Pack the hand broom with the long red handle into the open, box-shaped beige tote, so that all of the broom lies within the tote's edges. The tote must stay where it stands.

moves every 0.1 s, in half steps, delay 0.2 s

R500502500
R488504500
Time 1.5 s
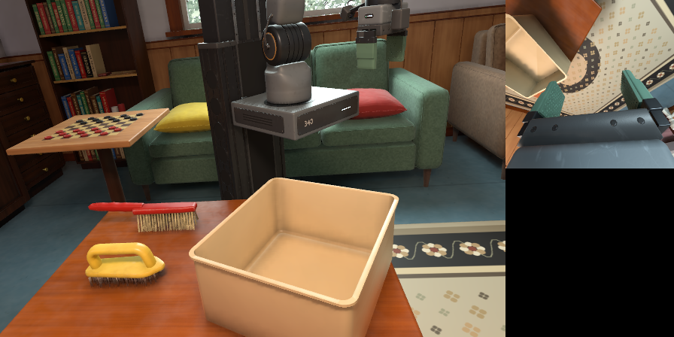C523 R561535445500600499576501565094e526449513

R472508501
R444514502500498500500
R419520503500494500500
R402524505500488500500
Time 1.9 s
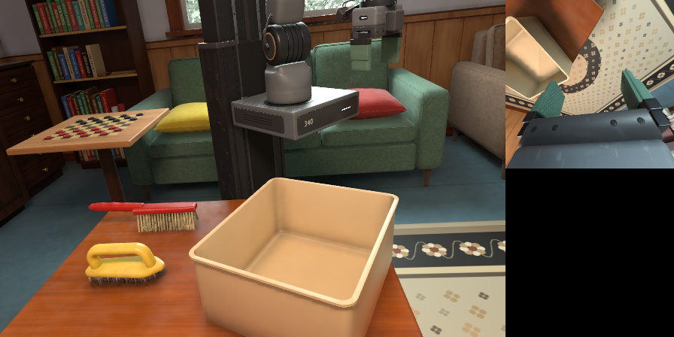C523 R555536445500600499576500565094e524449515

R393526503500484500500
R389526503500482500500
R387528504500480500500
R387530504499480503500
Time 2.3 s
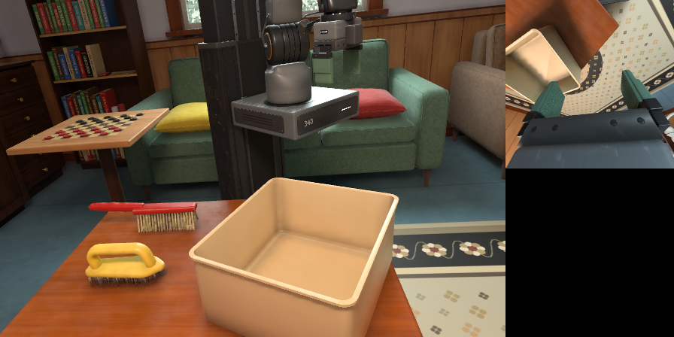C523 R533541446501600500569500573094e520448518

R389530503499480503500
R389532503501480502500
R387532504500482500500
R388532502498482501500
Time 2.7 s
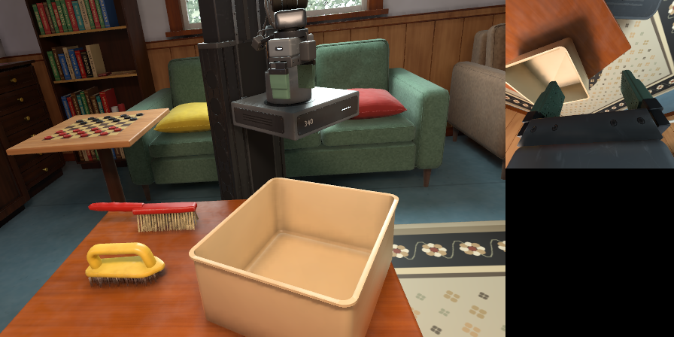C523 R509547447501600500557500582094e517449515

R389534503499480503500
R389536503501480502500
R389538503501480502500
R388540502498480501500
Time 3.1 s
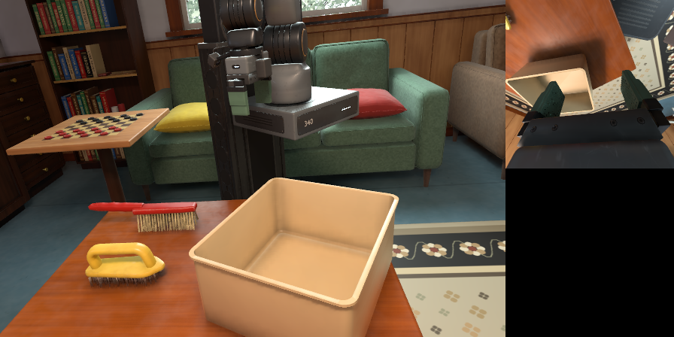C523 R489552448501600500547500588094e513450510

R391540502498480501500
R391542502499482503500
R392546504501482502500
R392550504501480502500
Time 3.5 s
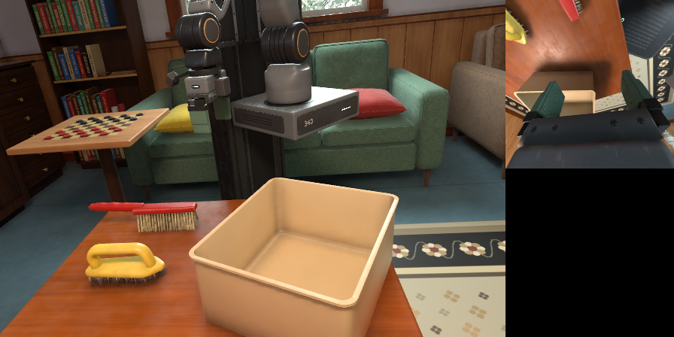C523 R463561449501600500533500595094e499456500

R393554503499480503500
R398558503499480503500
R402564502500480500500
R409572502500482500500
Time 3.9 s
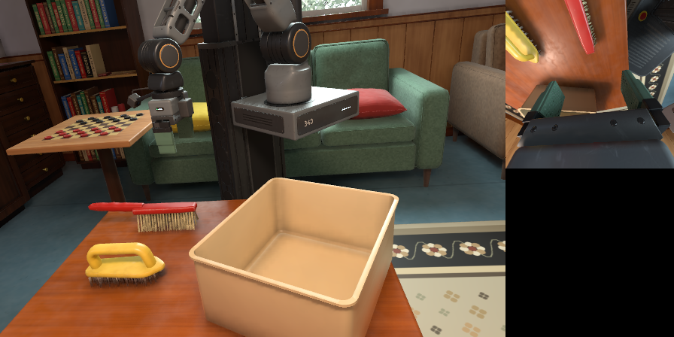C523 R441572450500600500519500598094e484465493

R418578501499486503500
R434578501499490503500
R455574500
R474562500
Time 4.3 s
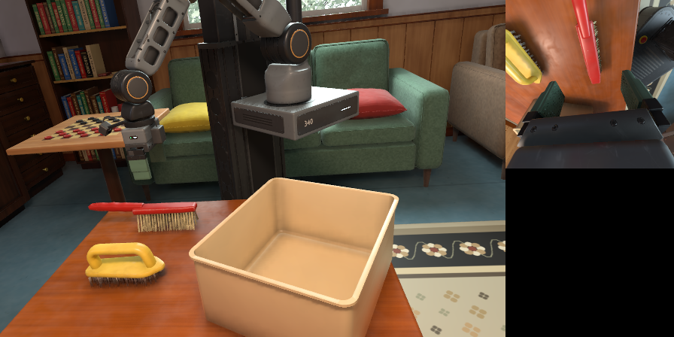C523 R424587450500600500508500600094e470478488

R489546497
R496528498
hold
R500504500
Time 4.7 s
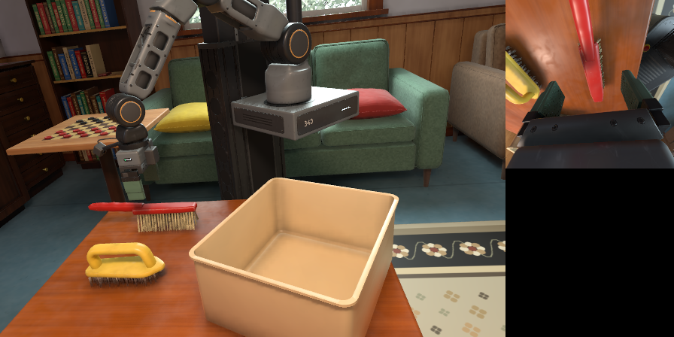C523 R421597450500600500508500600094e466486486

hold
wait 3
R500504500
hold
hold
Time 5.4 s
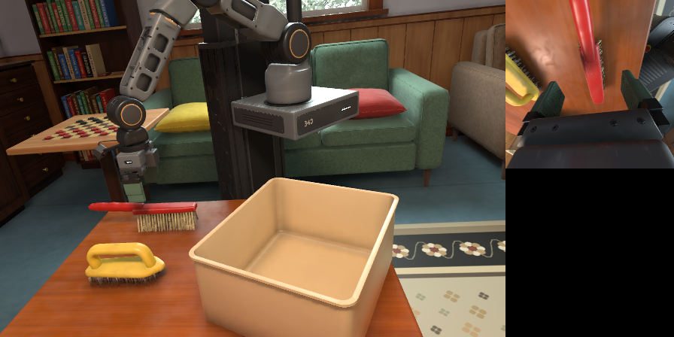C523 R421597450500600500508500600094e466486486

R500504500
R499516503
R499530506
R497548507
R498558504
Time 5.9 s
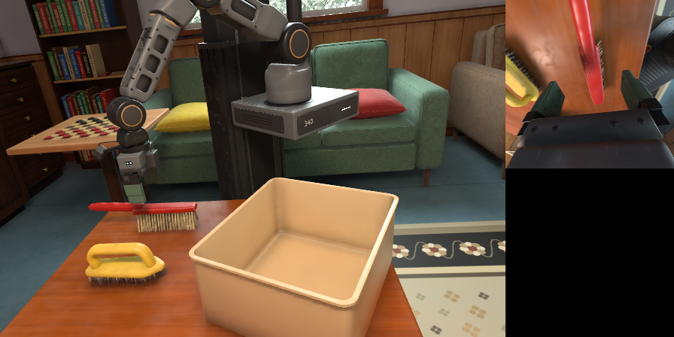C523 R421599451500600500508500600094e465488485

R499558503
R498548501
R498536501
R500526500
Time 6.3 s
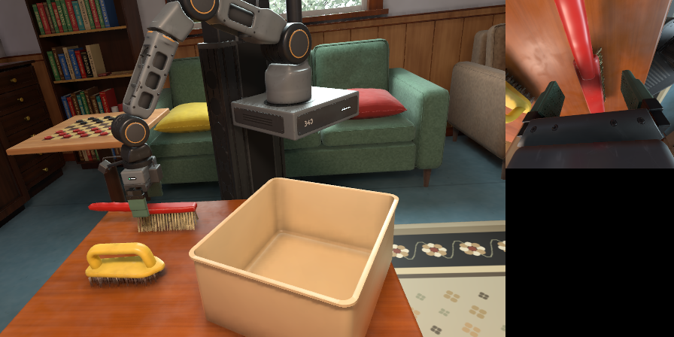C523 R420610451500600500508500600094e461496483

hold
hold
R500502500
hold
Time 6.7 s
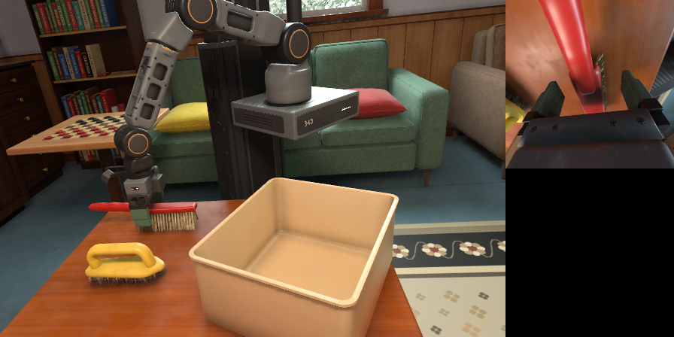C523 R420614451500600500508500600094e461498483

R500502500500500500460
R500502500500500500460
R500502500500500500460
hold
R500502500500500500460
R500502500500500500460
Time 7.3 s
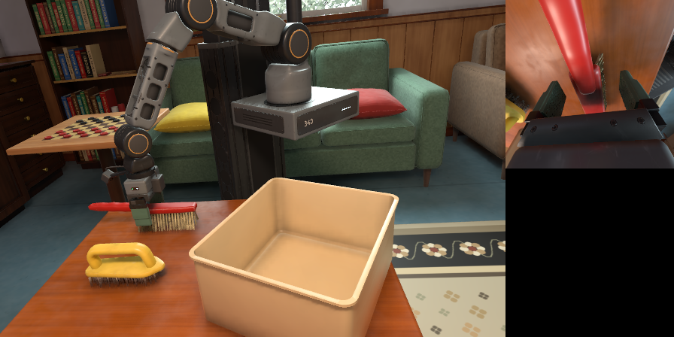C523 R420614451500600500508500600080e461498483

R500502500500500500460
R500502500500500500460
R500502500500500500460
R500502500500500500460
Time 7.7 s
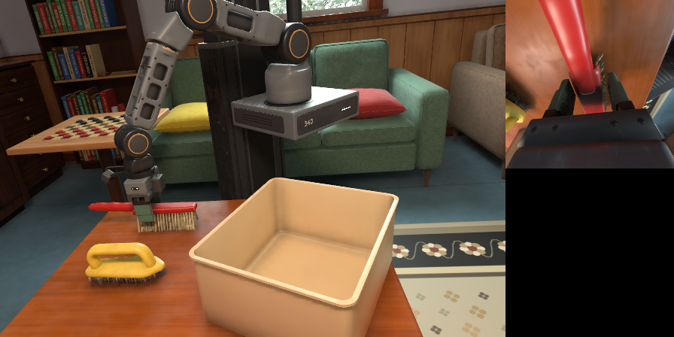C523 R420614451500600500508500600046e461498483

R500502500500500500464
hold
R499500498
R499486498
R500468500
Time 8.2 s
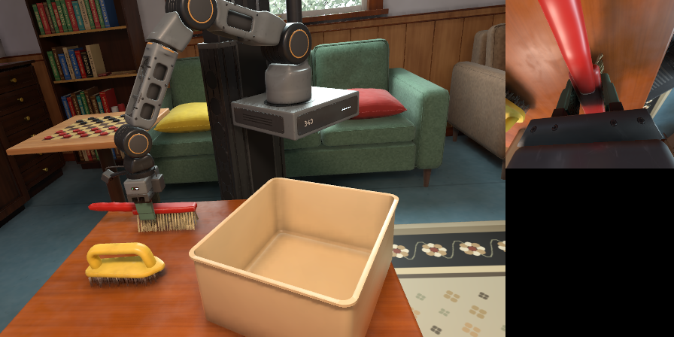C523 R420614451500600500508500600036e461498483

R500440500
R500418500
R502398499
R508392495500498500500
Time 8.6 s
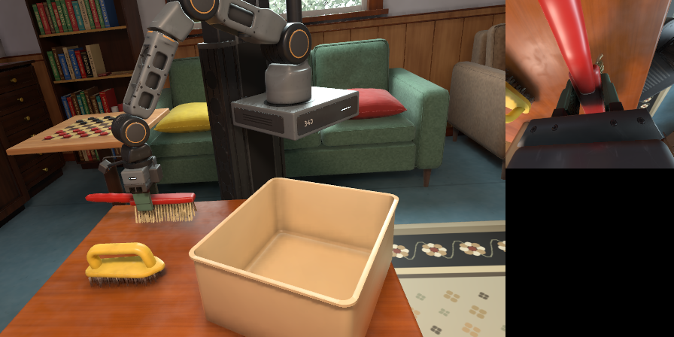C523 R420603451500600500508500600036e464489485

R524396482500494500500
R543406471501490497500
R562424456501488497500
R577442445500486500500
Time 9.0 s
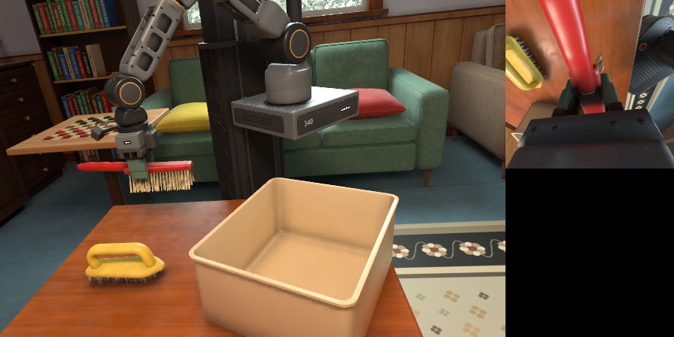C523 R425581448500600500504500600036e473475489

R587464439500486500500
R590478437500486500500
R592490436499486498500
R593496434499486498500
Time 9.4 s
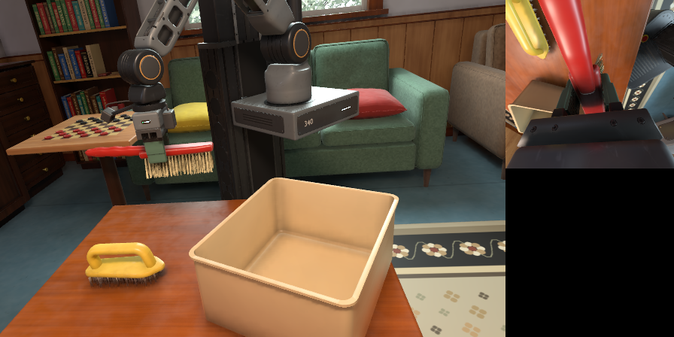C523 R440572438500600500495500600036e482470487

R593500434499488498500
R592502433500488500500
R592504433500486500500
R593502434500486500500
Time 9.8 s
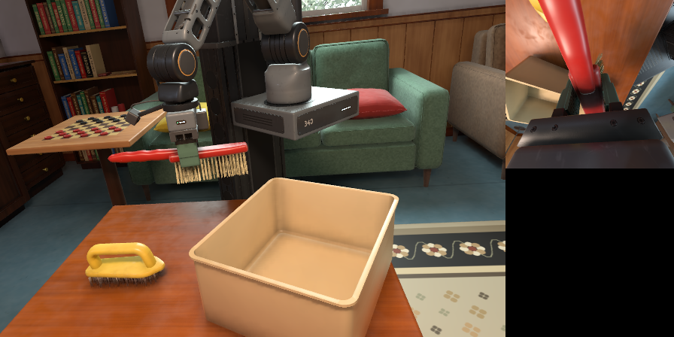C523 R460571424500600500486500599036e491469482

R593502434499486498500
R593502434499486498500
R593504434499486498500
R593502434500486500500
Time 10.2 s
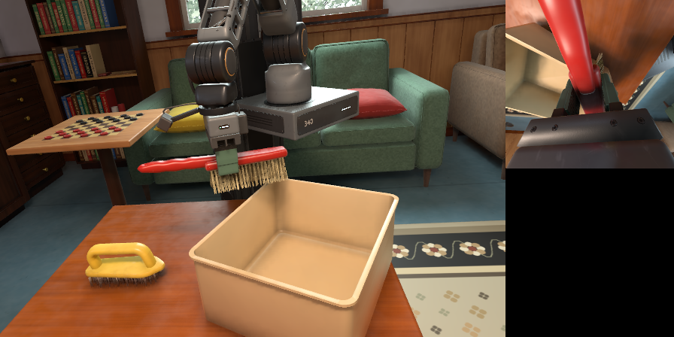C523 R479571410500600500475500597036e500471475

R590502437500488500500
R587502439499490498500
R575502446499494498500
R562502456500496500500
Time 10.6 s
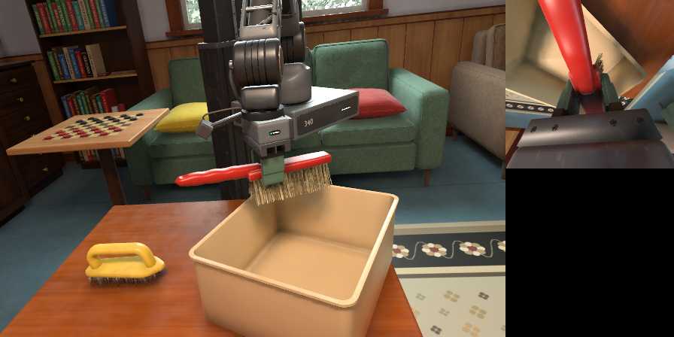C523 R501572395500600500466500594036e511478466

R545500470
R528500480
R513500490499500498500
R505502497
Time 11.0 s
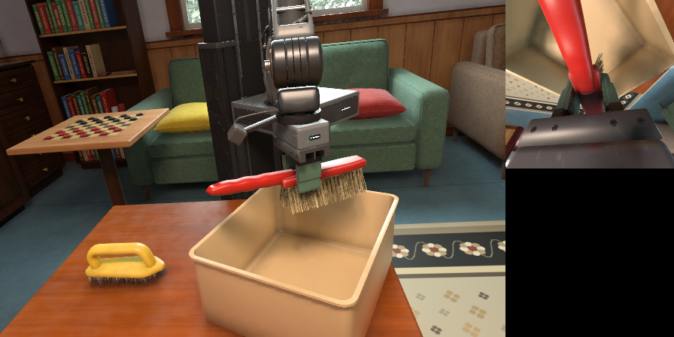C523 R511572387499600500464500593036e516483462

hold
hold
R497514499
R497532499
R499556498
